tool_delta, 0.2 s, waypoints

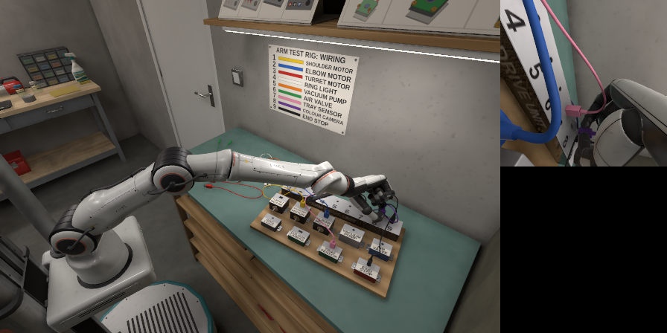R 403 659 563, 62 67 -42, 58 -3 81, 0, tips 22 53 155, 26 80 158, 9 64 88, -14 62 79, -32 60 72. Base. Camera 731, -4 60 80, 100 7 0

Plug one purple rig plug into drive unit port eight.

R502500502t504511495i502488494m500500500r500500500l501500500 B500500500
